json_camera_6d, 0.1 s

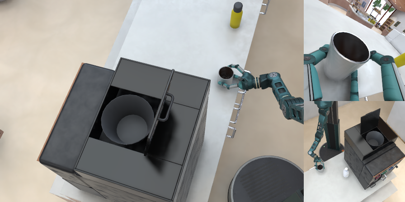R 410 -148 1969, -69 -41 60, 64 -72 25, 77, tips 0 -72 151, 28 16 152, -31 18 152. Camera 1828, -10 -40 -91
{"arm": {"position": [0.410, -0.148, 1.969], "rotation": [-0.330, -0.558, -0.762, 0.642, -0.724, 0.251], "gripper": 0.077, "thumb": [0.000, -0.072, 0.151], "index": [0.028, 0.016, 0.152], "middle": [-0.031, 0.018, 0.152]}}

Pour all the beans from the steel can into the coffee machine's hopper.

{"arm": {"position": [0.410, -0.148, 1.969], "rotation": [-0.330, -0.557, -0.762, 0.642, -0.724, 0.252], "gripper": 0.061, "thumb": [0.000, -0.049, 0.152], "index": [0.012, 0.007, 0.146], "middle": [-0.016, 0.009, 0.147]}}
